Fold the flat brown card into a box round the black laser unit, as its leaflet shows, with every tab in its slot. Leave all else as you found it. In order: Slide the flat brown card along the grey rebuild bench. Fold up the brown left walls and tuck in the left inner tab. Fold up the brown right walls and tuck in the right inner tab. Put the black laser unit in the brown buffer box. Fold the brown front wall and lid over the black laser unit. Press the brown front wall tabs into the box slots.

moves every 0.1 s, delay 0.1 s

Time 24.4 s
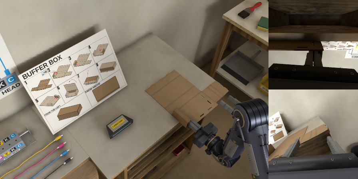C553 R611774442434501575567545559080e690733451 L560768410434500576425492435002e595690366

R485498517499500502494
R487496515
R494491511501500500478
R500484506
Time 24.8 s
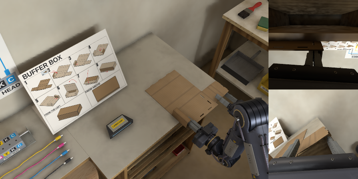C553 R606773449435500576565550557076e696738451 L560768410434500575425492435002e595690367

R503478503500500499469
R502476500
R499477498500499500476
R497480496
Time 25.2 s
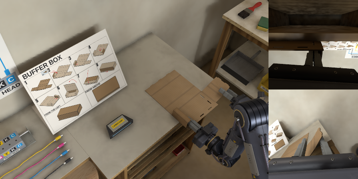C553 R607764451435500576566550556031e700730450 L560768410434500575425492435002e595690367

R495482494501500500486
R493485493
R494490494500500500490
R497495496
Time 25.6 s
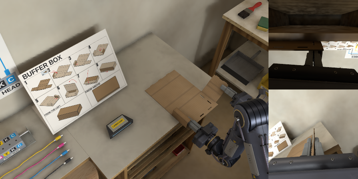C553 R605758449434500575565550557003e698726450 L560768410434500575425492434002e595690367

hold
hold
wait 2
R497497496507500493500
R494495493514499485500e482478496
